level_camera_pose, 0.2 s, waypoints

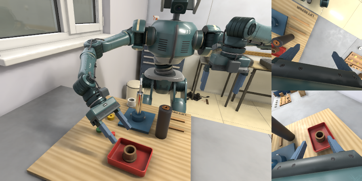R -26 366 400, 67 61 -42, -53 0 -85, 72. L 325 226 506, 0 100 0, 100 0 -10, 110. Base. Camera 456, 3 45 89, 100 -7 0
R493592350567561458447500415072 L581556376500600500600500490110 B500500500

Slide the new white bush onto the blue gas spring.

R493587362573561468460499408072 L581556377 B501501500
